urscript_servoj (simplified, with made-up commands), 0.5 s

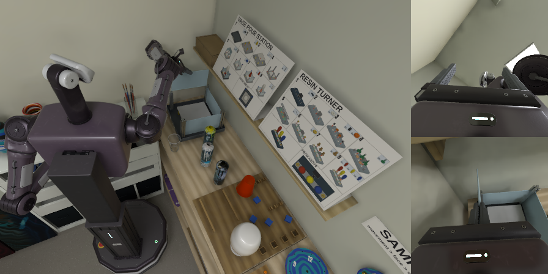R joints 110 16 -137 50 -82 -9 12, 682 -418 301, 23 -75 -62, -96 -30 0, 3. L joints -43 13 -13 135 8 90 99, 230 184 429, 0 0 100, -95 32 0, 110. Torso joints 824. Base. Camera -534 -341 1174, 62 -12 -78, -8 -99 9
right: servoj([1.9194, 0.2760, -2.3891, 0.8689, -1.4371, -0.1646, 0.2157])
right: rq_move(249)
left: servoj([-0.7563, 0.2263, -0.2300, 2.3647, 0.1434, 1.5647, 1.7205])
left: rq_move(0)
set_torso([0.824])
set_base([0.000, 0.000, 0.0000])

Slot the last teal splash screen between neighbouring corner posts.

right: servoj([1.9032, 0.2698, -2.3994, 0.8860, -1.4340, -0.2001, 0.2536])
right: rq_move(255)
set_base([0.000, 0.000, 0.0003])
